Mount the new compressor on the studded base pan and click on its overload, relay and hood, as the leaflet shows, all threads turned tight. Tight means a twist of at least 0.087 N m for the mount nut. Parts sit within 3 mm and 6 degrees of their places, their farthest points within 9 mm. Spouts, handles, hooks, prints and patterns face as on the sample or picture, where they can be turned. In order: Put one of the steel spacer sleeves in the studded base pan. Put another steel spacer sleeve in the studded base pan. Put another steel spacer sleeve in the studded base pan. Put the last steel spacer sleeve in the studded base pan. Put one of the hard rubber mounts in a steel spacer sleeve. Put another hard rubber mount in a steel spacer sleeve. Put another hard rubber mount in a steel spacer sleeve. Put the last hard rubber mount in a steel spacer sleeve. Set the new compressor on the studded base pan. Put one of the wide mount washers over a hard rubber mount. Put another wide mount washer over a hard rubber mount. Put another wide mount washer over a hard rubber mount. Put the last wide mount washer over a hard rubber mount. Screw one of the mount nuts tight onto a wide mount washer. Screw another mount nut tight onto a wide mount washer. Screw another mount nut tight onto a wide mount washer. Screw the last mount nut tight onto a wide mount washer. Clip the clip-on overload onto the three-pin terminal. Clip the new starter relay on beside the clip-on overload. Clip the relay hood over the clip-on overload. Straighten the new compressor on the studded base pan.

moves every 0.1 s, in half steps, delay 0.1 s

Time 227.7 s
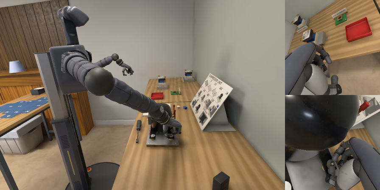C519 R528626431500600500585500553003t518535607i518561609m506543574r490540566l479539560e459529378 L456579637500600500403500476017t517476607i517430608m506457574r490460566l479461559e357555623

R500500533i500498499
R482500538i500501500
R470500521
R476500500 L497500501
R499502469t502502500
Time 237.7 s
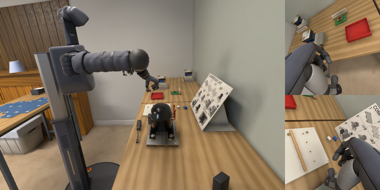C519 R507587523500600500586500551010t517529607i518565608m506543574r490540566l479539560e493520434 L456578637500600500403500476017t517476607i517430608m506457574r490460566l479461559e357555624

R477504609e506510609
R477512604e497516607
R478532596e491524598
R481554582
R486580558
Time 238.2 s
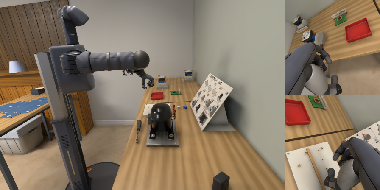C519 R501592550500600499586501551010t517529607i518565608m506543574r490540566l479539560e491526461 L456579637500600500403500476017t517476607i517430608m506457574r490460566l479461559e357555624

R492596536
R498606514503502499500e482566524
R499604502e482558518
R502592496e484550510
R501572498
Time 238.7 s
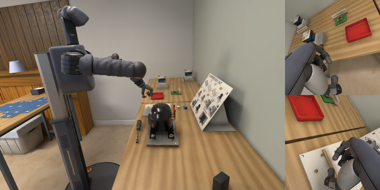C519 R499617557500600500586500550010t517529607i518565608m506543574r490540566l479539560e487542469 L456578637500600500403500476017t517476607i517430608m506457574r490460566l479461559e357555624

R501550498
R499530497
R498512499500500500500
R500502500
R500500500
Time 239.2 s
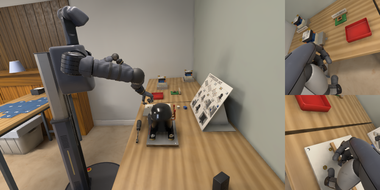C519 R499627557500600500586500550010t517529607i518565608m506543574r490540566l479539560e485547470 L456578637500600500403500476017t517476607i517430608m506457574r490460566l479461559e357555624

hold
R500502500
R501510498
R499522497e491524496
R499532497e487536496
R501534498e487534496
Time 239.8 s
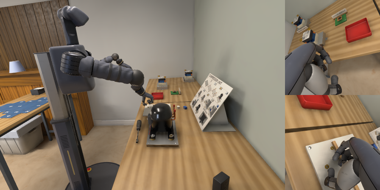C519 R499631556500600500586500550010t517529607i518565608m506543574r490540566l479539560e483551469 L456578637500600500403500476017t517476607i517430608m506457574r490460566l479461559e357555624

R501530498e487528498
R500522500e489522499
Re494514499
hold
hold
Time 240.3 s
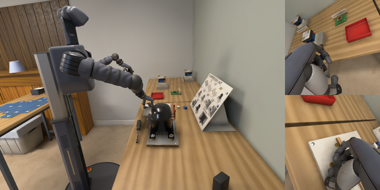C519 R499635556500600500586500550009t517529606i518564607m506543574r490540566l479539560e481556469 L456578637500600500403500476017t517476607i517430608m506457574r490460566l479461559e357555624

Rt501501500i500499501
Rt500504500i500496501
hold
Rt500504500i500496500
Ri500495500
Rt500502500
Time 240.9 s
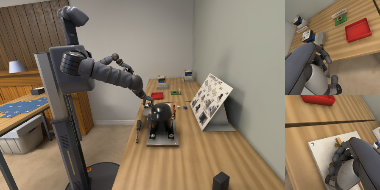C519 R500635557500600500586500550003t517534606i518560607m506543574r490540566l479539560e481556469 L456578637500600500403500476017t517476607i517430608m506457574r490460566l479461559e357555624

Rt500497500i500496501
Ri500496501
Ri500496500
Ri500495500
Ri500495500
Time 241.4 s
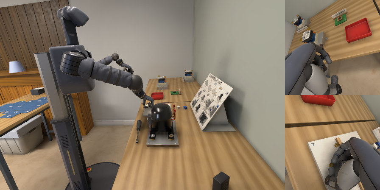C519 R500635557500600500586500550003t517531606i519555607m506543574r490540566l479539560e481556469 L456578637500600500403500476017t517476607i517430608m506457574r490460566l479461559e357555624

Ri500496500
Rt500503499i500499499m500500499r500500499
Rt501505498i501498498m500500497r500500497l500500497
Rl501500497
Rm500500497r500500497
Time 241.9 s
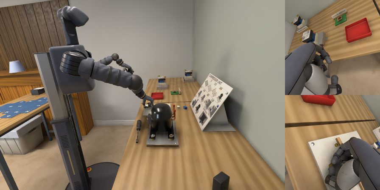C519 R499635556500600500586500550000t518534606i519554607m506543572r490540564l479539557e481556469 L456578637500600500403500476017t517476607i517430608m506457574r490460566l479461559e357555624

Rm500500497r500500497l501501498
Rt499502499i500496499m500500497l500500498
Rm500500497r500500497l500500498
Rm500500497r500500497l500500498
hold
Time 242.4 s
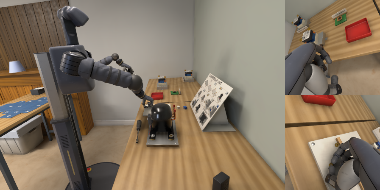C519 R499635557500600500586500550000t518534606i519555608m506543567r490540560l479540554e481556469 L456578637500600500403500476017t517476607i517430608m506457574r490460566l479461559e357555624

Rm500501497r500501498l500501498
hold
R501502498
R501496498t500501499r499501499
R501490498
R500484500i501495497r499502499
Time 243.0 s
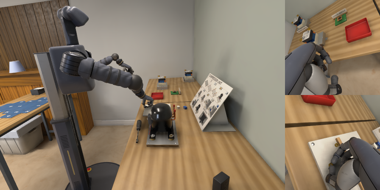C519 R499635556500600500586500550000t518534606i519554608m506544564r490541558l478541552e481555469 L456578637500600500403500476017t517476607i517430608m506457574r490460566l479461559e357555624

R500476500t500503499i501494497
R501470498
R501472498
R498476499
R500484500
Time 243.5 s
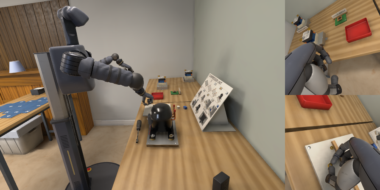C519 R499628556500600500586500550000t518534607i519554608m506544564r490543557l478541552e483552467 L456578637500600500403500476017t517476607i517430608m506457574r490460566l479461559e357555624

hold
hold
R498490499
R498476499
R500456500500504500500e512472499
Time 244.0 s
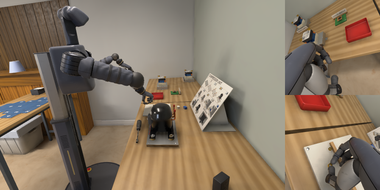C519 R499625556500600500586500550000t518534607i519554608m506544564r490543557l478541552e484551467 L456578637500600500403500476017t517476607i517430608m506457574r490460566l479461559e357555624

R500440500500506500500e514462498
R500418500500508500500e516456499
R501404498500510500500e516452494
R501396489500510500500e518446491
R500398476499508502500
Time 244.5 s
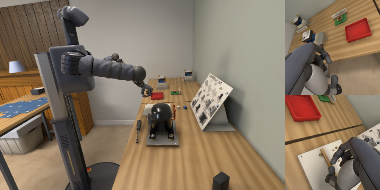C519 R499605556500600501590499544000t518534607i519554608m506544564r490543557l478541552e488539465 L456578637500600500403500476017t517476607i517430608m506457574r490460566l479461559e357555624

R501414452499508502500
R501432429500510500500
R501458410500518500500e514474429
R502478399499526502500e509486426
R503494393497524501500e504494418
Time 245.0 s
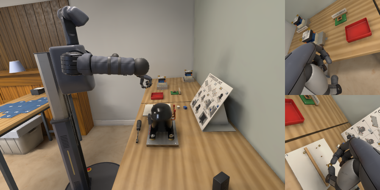C519 R499587539500600501594500533000t518534607i519554608m506544564r490543557l478541552e493530449 L456578637500600500403500476017t517476607i517430608m506457574r490460566l479461559e357555624

R501500392497520501500e499496413
R501502392498516499500e494498406
R501502392500516500500e488496405
R501502392499516502500e481494405
R503502393499516502500e475492408
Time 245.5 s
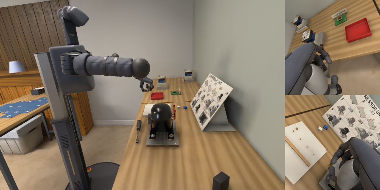C519 R500587511500600501599500516000t518534607i519554608m506544564r490543557l478541552e490529424 L456578637500600500403500476017t517476607i517430608m506457574r490460566l479461559e357555624

R502502394499516502500
R502500394498516499500
R501500392498516499500
R501500392500516500500e444490404
R501500392500516500500e437486410
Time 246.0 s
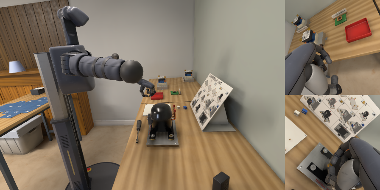C519 R501587482500600500600500502000t518534607i519554608m506544564r490543557l478541552e479528398 L456578637500600500403500476017t517476607i517430608m506457574r490460566l479461559e357555624

R502500394499516502500e430486414
R502500394499518502500e424490422
R501502396500520500500e420490426
R501510401498522499500e426492441
R501522410498522499500e436494454
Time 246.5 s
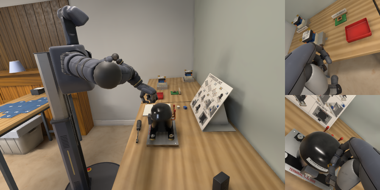C519 R501587454500600500599500485000t518534607i519554608m506544564r490543557l478541552e459525378 L456578637500600500403500476017t517476607i517430608m506457574r490460566l479461559e357555624

R500546420500518500500
R501568432500514500500
R501588456500512500500
R500596478500510500500
R501588494500508500500
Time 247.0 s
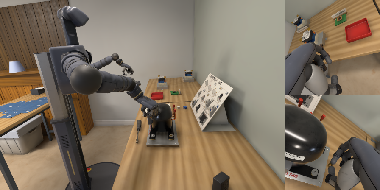C519 R501604437500600500596500471000t518534607i519554608m506544564r490543557l478541552e452528373 L456578637500600500403500476017t517476607i517430608m506457574r490460566l479461559e357555624

R501572498500508500500
R500550500498506499500
R498532499498504499500
R500514500
hold
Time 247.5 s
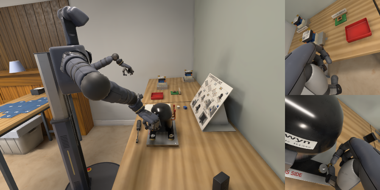C519 R501619436500600500594500466000t518534607i519554608m506544564r490543557l478541552e456534377 L456578637500600500403500476017t517476607i517430608m506457574r490460566l479461559e357555624

hold
hold
hold
R498508499
R498516499
R499520497e508502506
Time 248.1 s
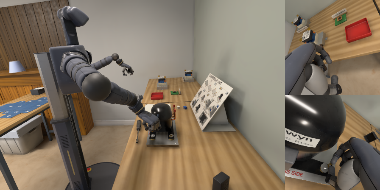C519 R501620437500600500594500466000t518534607i519554608m506544564r490543557l478541552e456534377 L456578637500600500403500476017t517476607i517430608m506457574r490460566l479461559e357555624

R499516497
R500510500
hold
hold
Rt499504498i501495498
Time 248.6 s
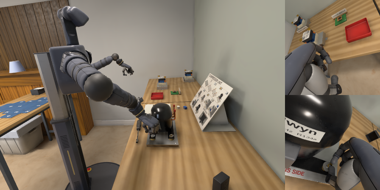C519 R501623436500600500594500466000t518534607i519554608m506544564r490543557l478541552e457534378 L456578637500600500403500476017t517476607i517430608m506457574r490460566l479461559e357555624

hold
R500502500
R500506500t500503498i501496497
R500508500m500500501r500500501
R500506500
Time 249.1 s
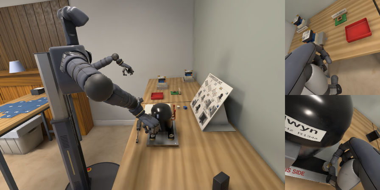C519 R501624436500600500594500466000t517534607i519554608m506544564r490543557l478541552e457535378 L456578637500600500403500476017t517476607i517430608m506457574r490460566l479461559e357555624

hold
hold
R500500500
hold
Rt500502498i500497498
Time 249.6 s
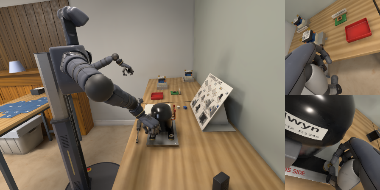C519 R501624436500600500594500466000t517534607i519554608m506544565r490543558l478541552e458535378 L456578637500600500403500476017t517476607i517430608m506457574r490460566l479461559e357555624

R497504501t500501499i500499499
R497506501t500499500i500501500
R496508503t500497500i500502500
R496510503i500502500
hold
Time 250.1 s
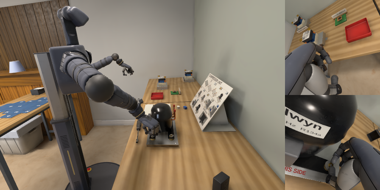C519 R501626437500600500594500466003t517532607i519556608m506544565r490543558l478541552e458536379 L456578637500600500403500476017t517476607i517430608m506457574r490460566l479461559e357555624

Rt500501500
Rt500502500
hold
R498500504
R496500518
R490500526
R482500500
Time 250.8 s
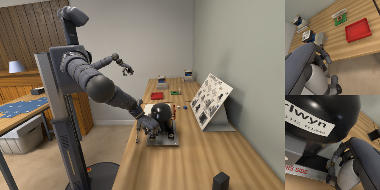C519 R501626439500600500594500466004t517533607i519559609m506544565r490543558l478541552e460537380 L456578637500600500403500476017t517476607i517430608m506457574r490460566l479461559e357555624

R481498462
R499500451
R516504457i500495497
R531500506i500497498
R528500544t501501500i500502500m500499504r500500502l500499503
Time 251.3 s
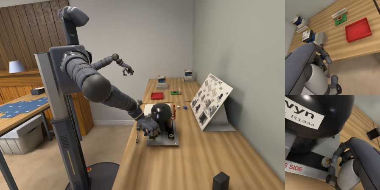C519 R501626433500600500594500466002t517533607i519556607m506544565r490543558l478541552e457536378 L456578636500600500403500476017t517476607i517430608m506457574r490460566l479461559e357555624

R503498550m500500503r500501503l500499504e534510527
R479496534m500500502r500500503
R471500491t504502499m500500504l501499502 L499502502
R475502455t501501500i499501500m500499505r500500502l501499502
R501500452r500498504l500500502 L497496496
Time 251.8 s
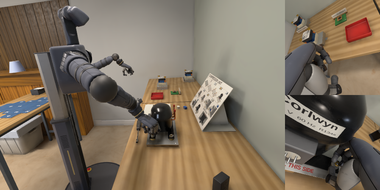C519 R499626439501600500594499466003t518534607i519560608m506544570r490543561l478539557e458536379 L456579637500600500403500476017t517476607i517430608m506457574r490460566l479461559e357555623

R520504454i499499499m500500502l500500502 L500496496
R524502487
R523498535503502499500i500499500r500499501 L501496494
R500500551m500500501 L501502503
R479498539t504502499
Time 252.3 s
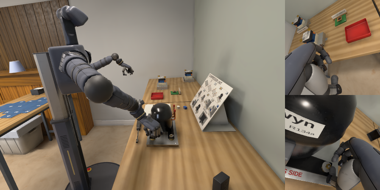C519 R502626436500600500594500465004t513533607i518560608m506543573r490541565l478539559e459537380 L456578636500600500403500477017t517476607i517430608m506457574r490460566l479461559e357555624

R472500498t504503499 L499504506
R476500457
R500500449t500501500l501500501
R518504453t499500500e490482489 L499496493
R526502479
